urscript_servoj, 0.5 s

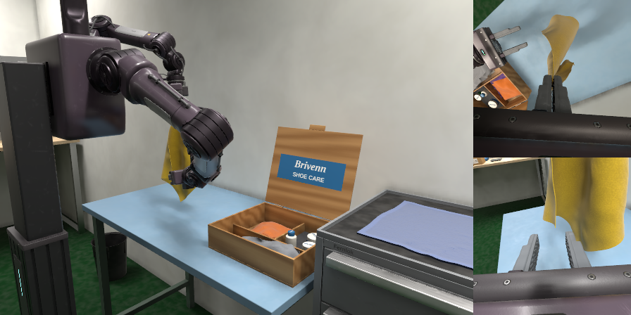R joints 12 64 -61 115 -11 22 -147, 352 -42 193, 23 94 -24, 97 -24 -1, 36. L joints 132 24 -117 108 -62 36 -43, 437 47 405, -4 -13 -99, 61 78 -12, 2. Torso joints 860. Base. Camera -363 -1035 523, 71 68 -21, 69 -72 0
servoj([0.2125, 1.1199, -1.0630, 2.0090, -0.1888, 0.3796, -2.5671]) # right
rq_move(170) # right
servoj([2.3064, 0.4246, -2.0426, 1.8849, -1.0848, 0.6348, -0.7481]) # left
rq_move(251) # left
set_torso([0.860])
set_base([0.000, 0.000, 0.0000])

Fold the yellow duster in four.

servoj([0.2131, 1.1173, -1.0639, 2.0047, -0.1895, 0.3810, -2.5688]) # right
rq_move(255) # left
set_base([0.000, 0.000, -0.0001])
